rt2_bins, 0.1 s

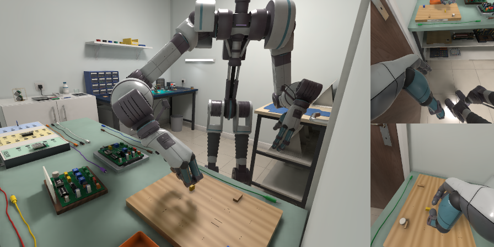R 668 -215 57, -25 24 -94, 70 72 -1, 4, tips 24 41 133, 27 75 135, 9 54 93. L 256 188 50, -40 -26 -88, -91 25 34, 119, tips 21 14 152, 30 -130 154, 6 -130 154. Base. Camera 1132 -182 376, -95 -8 -31, -9 100 2

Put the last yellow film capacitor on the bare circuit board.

0 128 129 125 129 127 130 248 128 128 128 128 128 128 128 128 128 128 128 128 128 128 128 0 128 128 128 128 128 128 128 128 128 128 128 128
